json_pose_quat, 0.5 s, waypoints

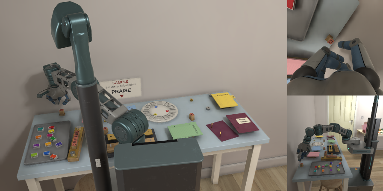R 693 444 87, 36 9 -93, 93 -14 34, 0, tips 0 23 128, 24 0 158, 0 -17 94, -24 0 157. Base. Camera -686 68 920, 85 -6 -52, -10 -99 -4
{"arm": {"position": [0.693, 0.444, 0.087], "rotation": [0.087, 0.736, 0.650, 0.166], "gripper": 0.000, "thumb": [0.000, 0.023, 0.128], "index": [0.024, 0.000, 0.158], "middle": [0.000, -0.017, 0.094], "ring": [-0.024, 0.000, 0.157]}, "base": [0.000, 0.000, 0.000]}

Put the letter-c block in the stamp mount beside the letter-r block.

{"arm": {"position": [0.693, 0.444, 0.081], "rotation": [0.087, 0.737, 0.650, 0.168], "gripper": 0.001, "thumb": [0.000, 0.026, 0.125], "middle": [0.000, -0.019, 0.094]}}
